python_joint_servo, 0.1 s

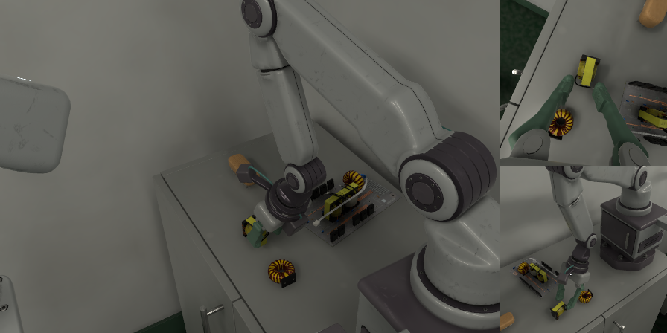R joints -12 62 139 1 -48 0, 356 75 42, 46 9 -88, 19 -98 0, 32. Camera -257 387 721, 72 -34 -61, -47 -88 -6
arm.servo_j([-0.214, 1.074, 2.427, 0.014, -0.846, 0.007])
arm.gripper.move(0.032)

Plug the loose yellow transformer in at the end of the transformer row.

arm.gripper.move(0.000)
